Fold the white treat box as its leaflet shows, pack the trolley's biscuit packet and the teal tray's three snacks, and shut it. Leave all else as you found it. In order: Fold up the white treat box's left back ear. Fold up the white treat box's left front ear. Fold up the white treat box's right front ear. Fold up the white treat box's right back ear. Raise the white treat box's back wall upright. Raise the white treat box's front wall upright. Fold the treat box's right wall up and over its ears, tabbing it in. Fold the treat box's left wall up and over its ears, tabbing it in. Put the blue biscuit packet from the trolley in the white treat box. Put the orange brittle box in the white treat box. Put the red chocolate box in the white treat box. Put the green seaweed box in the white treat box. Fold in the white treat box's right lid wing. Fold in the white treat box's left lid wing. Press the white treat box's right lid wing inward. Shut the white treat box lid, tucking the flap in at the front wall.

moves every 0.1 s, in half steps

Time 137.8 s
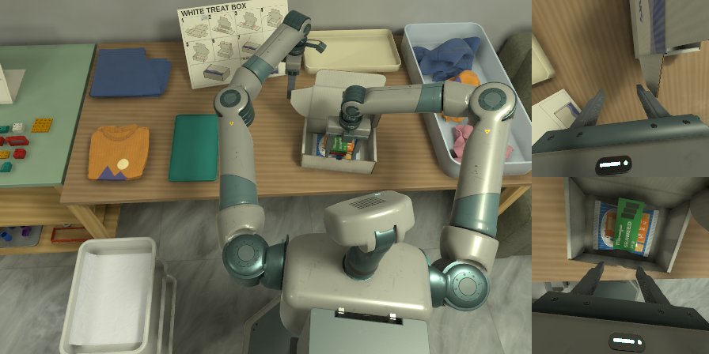C558 R567780445500600500599500488076e640684413 L528766508500600499488499401076e482714438

hold
hold
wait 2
L501498496
R500500497
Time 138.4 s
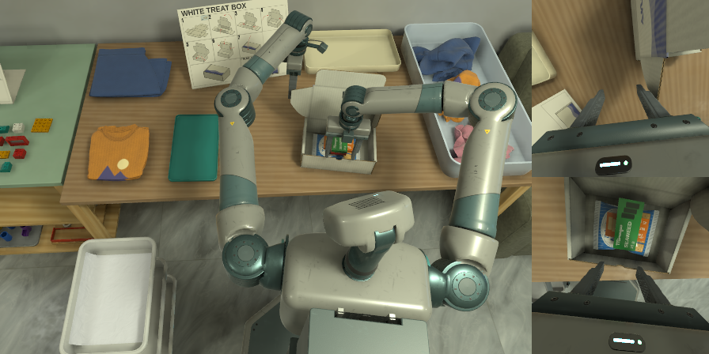C558 R567780446500600500599500488076e640684413 L529766508500600500488500401076e483714438

R500512497
R500522497
R500532497e494518511
R501530499e494518511 L500498492
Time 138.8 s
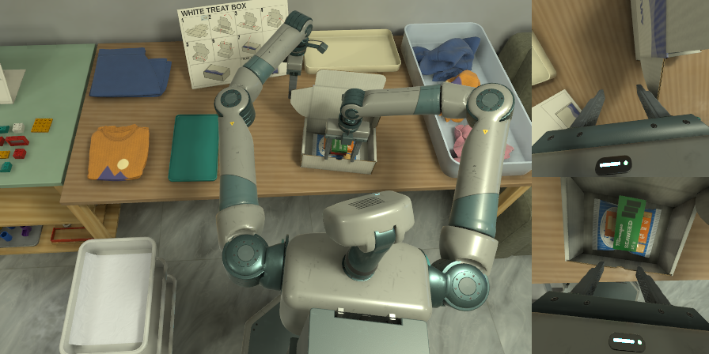C558 R567783446500600501599500488075e640685414 L529766508500600500488500401076e483714438

R503522497e496514510 L496498473
R501520496e497516508 L495496452
R501520496497500500500e499516507 L502490431
L512478421
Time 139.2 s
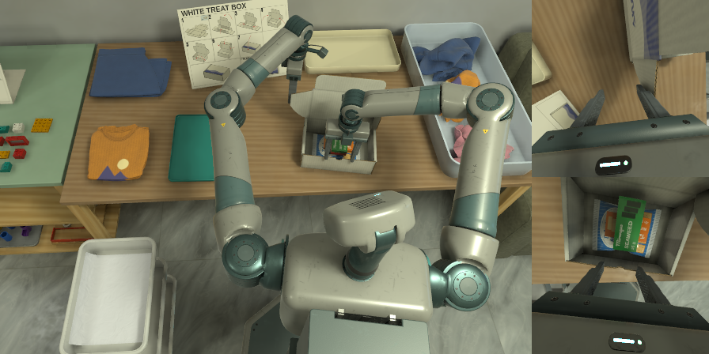C558 R567783446500600501599500488075e640685414 L528766501500600501488501401076e476715437

L525454425
L537438435e494464494
L558440445e520448497
L575454454497498500500e544448502
